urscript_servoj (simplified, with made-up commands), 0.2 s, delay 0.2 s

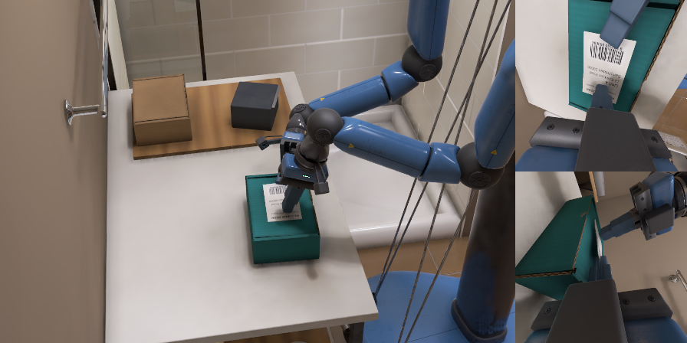R joints 9 -9 81 -88 66 -17, 466 -70 936, 53 84 -10, 5 9 99, 0. L joints -29 4 104 -5 -88 -75, 483 20 946, 33 -7 -94, -92 21 -34, 0. Torso joints 792. Base. Camera 867 1162 2057, -20 -74 -64, -96 29 -3
right: servoj([0.1544, -0.1581, 1.4159, -1.5435, 1.1473, -0.3020])
right: rq_move(254)
left: servoj([-0.4991, 0.0659, 1.8077, -0.0950, -1.5377, -1.3054])
left: rq_move(255)
set_torso([0.792])
set_base([0.000, 0.000, 0.0000])

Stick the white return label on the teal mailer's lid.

right: servoj([0.1539, -0.1560, 1.4111, -1.5440, 1.1464, -0.3001])
right: rq_move(255)
left: servoj([-0.4988, 0.0603, 1.7622, -0.0945, -1.4881, -1.3011])
left: rq_move(244)
